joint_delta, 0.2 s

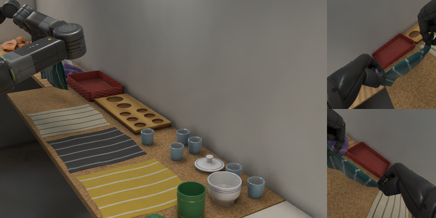R joints 113 4 -82 93 -115 99 -82, 514 85 181, 3 10 -100, 98 -20 1, 0, tips 9 40 123, 17 49 124, 6 45 63, -10 43 56, -22 42 51. L joints 91 56 -54 99 81 -81 20, 564 256 181, -3 -10 -99, -93 37 0, 0, tips 16 -39 123, 17 -54 124, 6 -45 63, -10 -43 56, -22 -41 51. Torso joints 165. Base. Camera -380 -1375 602, 68 65 -35, 69 -72 0

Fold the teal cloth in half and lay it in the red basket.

R510508490485475482478500t509529487i505475486m500500500r500500500l500500500 L512479492471486530490500t503474488i505526486m500499501r500500500l501500500 T501 B500500500
